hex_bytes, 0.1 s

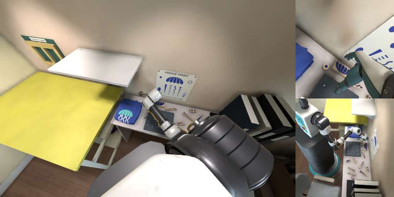R 56 681 512, 1 100 0, 19 0 98, 96, tips 15 -12 123, 24 105 124, 6 106 125, -10 40 67, -21 39 60. Base. Head -34 52. Camera 806, 0 79 62, 100 0 0

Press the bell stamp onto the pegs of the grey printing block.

7F280E8108008008002AD8008468068007A48078007BA800800800800800800800800800800800800
